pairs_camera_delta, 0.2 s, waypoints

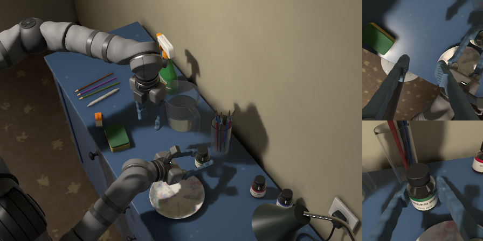R 71 119 1533, 79 -15 59, 53 65 -55, 40. L -90 -4 1467, 1 64 77, 79 46 -40, 48. Camera 2131, -2 -64 -77

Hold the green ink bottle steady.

R: position x=-51 y=-12 z=+11 rotation rx=-0.1 ry=-4.4 rz=-5.4 grip=-10 | L: position x=+22 y=+20 z=+9 rotation rx=+0.1 ry=+0.1 rz=-0.1
